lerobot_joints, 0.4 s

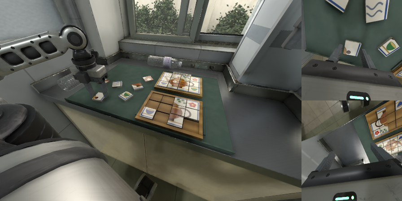R joints 145 22 -113 80 -41 101 -127, 399 -100 261, 0 0 -100, 0 100 0, 110. L joints 86 104 -72 126 99 -101 -135, 265 425 31, 0 0 -100, 38 -93 0, 56. Torso joints 219. Base. Head 34 42. Camera 109 47 299, 61 42 -67, 56 -83 0
{"right_j1.pos": 145.0, "right_j2.pos": 21.5, "right_j3.pos": -112.7, "right_j4.pos": 79.9, "right_j5.pos": -41.0, "right_j6.pos": 100.9, "right_j7.pos": -127.3, "right_grip.pos": 100, "left_j1.pos": 85.8, "left_j2.pos": 104.0, "left_j3.pos": -71.8, "left_j4.pos": 125.7, "left_j5.pos": 99.1, "left_j6.pos": -100.9, "left_j7.pos": -135.0, "left_grip.pos": 51, "t1.pos": 218.8, "forward.pos": 0.0, "left.pos": 0.0, "turn_left.pos": 0.0, "pan.pos": 34.4, "tilt.pos": 42.0}

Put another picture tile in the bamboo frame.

{"right_j1.pos": 145.0, "right_j2.pos": 21.5, "right_j3.pos": -112.7, "right_j4.pos": 79.9, "right_j5.pos": -41.0, "right_j6.pos": 100.9, "right_j7.pos": -127.3, "right_grip.pos": 100, "left_j1.pos": 85.2, "left_j2.pos": 104.1, "left_j3.pos": -72.6, "left_j4.pos": 125.7, "left_j5.pos": 98.4, "left_j6.pos": -99.7, "left_j7.pos": -135.3, "left_grip.pos": 36, "t1.pos": 218.8, "forward.pos": -0.1, "left.pos": 0.0, "turn_left.pos": 0.0, "pan.pos": 34.3, "tilt.pos": 42.0}
